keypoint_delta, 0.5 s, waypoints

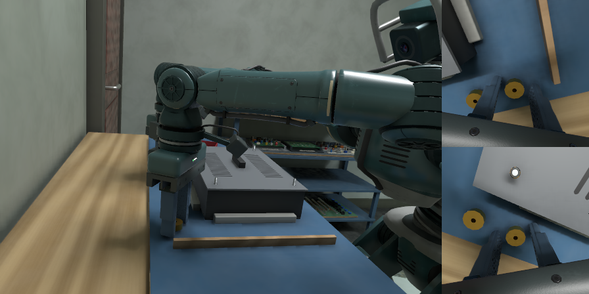R -100 246 720, 0 100 0, 76 0 -65, 38. L -48 245 471, 0 100 0, -30 1 -95, 38. Base. Camera 272, 2 24 97, 100 -10 0

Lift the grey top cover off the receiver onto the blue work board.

R501430501486501540515500458 L508428514524499499474499503 B500500500
